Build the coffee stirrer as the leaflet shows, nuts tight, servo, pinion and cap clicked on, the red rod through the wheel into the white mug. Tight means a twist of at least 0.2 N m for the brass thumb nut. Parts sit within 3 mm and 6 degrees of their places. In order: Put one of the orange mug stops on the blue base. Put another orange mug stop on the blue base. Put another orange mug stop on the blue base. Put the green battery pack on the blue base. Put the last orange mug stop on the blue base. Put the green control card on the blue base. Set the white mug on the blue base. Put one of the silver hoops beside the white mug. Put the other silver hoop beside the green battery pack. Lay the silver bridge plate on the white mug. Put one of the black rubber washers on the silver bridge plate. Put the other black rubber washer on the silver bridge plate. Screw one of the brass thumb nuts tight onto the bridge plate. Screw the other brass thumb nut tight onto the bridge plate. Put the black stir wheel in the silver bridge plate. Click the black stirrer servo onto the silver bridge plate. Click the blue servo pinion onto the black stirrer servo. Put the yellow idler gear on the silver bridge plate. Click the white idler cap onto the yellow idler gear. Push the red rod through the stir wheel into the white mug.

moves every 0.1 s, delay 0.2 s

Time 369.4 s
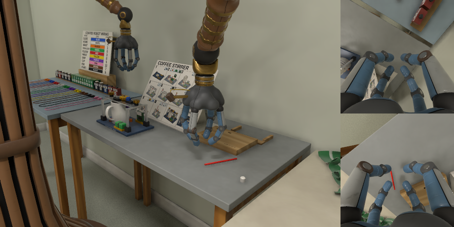C518 R532594464500600500550500587050t500465679i535500679m500534679r466500679e525457384 L440564647499600500453499588032t500526679i525500679m500474679r475500678e355433650

R532512463500487500500e492502491
R532512462500487500500e498497497
R531511465500488499500e496502496
R523510474500491499500e491514493
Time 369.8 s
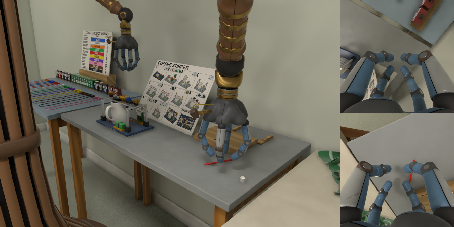C518 R547600448499600500532500595050t500465679i535500679m500534679r466500679e522455379 L440564648499600500453499588032t500526679i525500679m500474679r475500678e355434650

R513509483500494499500e493516496
R505505492499497499500
hold
R499499501
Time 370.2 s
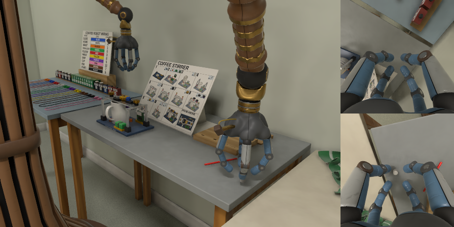C518 R558606436499600501517499598050t500465679i535500679m500534679r466500679e518459376 L440564647499600500453499588032t500526679i525500679m500474679r475500678e355434650

hold
hold
hold
R498499500
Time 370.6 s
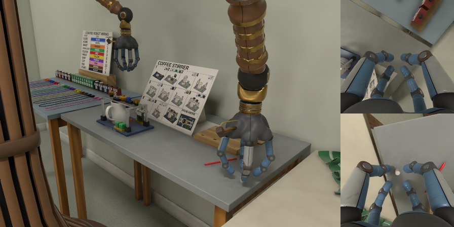C518 R559606436500600500517500599050t500465679i535500679m500534679r466500679e519459377 L440564648499600500453499588032t500526679i525500679m500474679r475500678e355434650

R497499501
hold
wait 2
R499505500t500505500i495500500m500494500r505500500
R499512500
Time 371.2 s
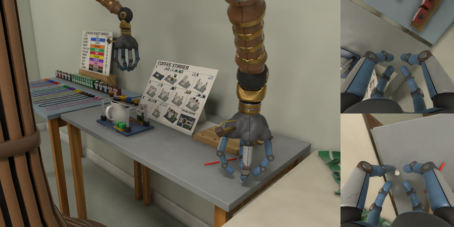C518 R558606436500600500517500599050t500465679i535500679m500534679r466500679e519459377 L440564648499600500453499588032t500526679i525500679m500474679r475500678e355434650

R498514500t500505500i495500500m500494500r506500500
R498512500t500505500i495500500m500494500r506500500
Rt500505500i495500500m500494500r506500500
R498501500t500505500i495500500m500495500r505500500
